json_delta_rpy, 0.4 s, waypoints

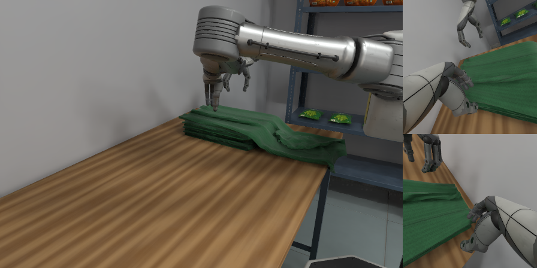R 698 -185 162, 3 2 -100, 82 58 3, 59, tips 13 14 134, 25 88 135, 7 89 136, -11 89 131. L 644 80 153, 2 -3 -100, -59 80 -4, 41, tips 14 -23 134, 25 -80 136, 7 -81 135, -11 -79 131. Base. Camera 31 1051 475, 53 -76 -36, -82 -57 0

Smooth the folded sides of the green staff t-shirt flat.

{"right": {"position": {"x": 0.0, "y": 0.1, "z": 0.1}, "thumb": {"thumb_x": 0.4, "thumb_y": 0.4, "thumb_z": 0.0}, "index": {"index_x": 0.0, "index_y": 0.2, "index_z": 0.0}, "middle": {"middle_x": 0.0, "middle_y": 0.2, "middle_z": 0.0}, "ring": {"ring_x": 0.0, "ring_y": 0.2, "ring_z": 0.0}}, "left": {"position": {"x": -22.5, "y": -16.6, "z": -14.6}, "rotation": {"roll": 0.1, "pitch": 0.0, "yaw": -10.5}, "grip": 0.27, "thumb": {"thumb_x": 1.4, "thumb_y": -6.2, "thumb_z": 0.0}, "index": {"index_x": 0.0, "index_y": 8.9, "index_z": 0.0}, "middle": {"middle_x": 0.0, "middle_y": 8.1, "middle_z": 0.0}, "ring": {"ring_x": 0.0, "ring_y": 7.4, "ring_z": 0.0}}, "base": {"forward": 0.2, "left": 0.0, "turn_left": 0.0}}
